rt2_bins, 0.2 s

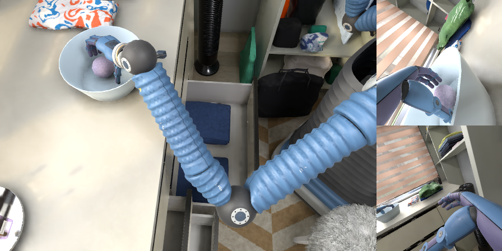R 533 -34 1103, -1 93 -36, 100 4 9, 116, tips 15 -27 139, 23 111 142, 6 111 142, -11 111 137. L 679 751 999, 36 23 -91, -93 6 -35, 95, tips 15 15 143, 23 -95 142, 6 -95 142, -11 -95 138. Camera 48 951 1743, 37 -29 -88, -66 -76 -2

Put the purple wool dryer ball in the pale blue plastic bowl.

0 128 128 128 128 128 128 0 128 128 128 128 128 128 128 128 128 128 128 128 127 127 139 129 126 128 36 128 128 128 128 128 128 128 128 128 128 128 128
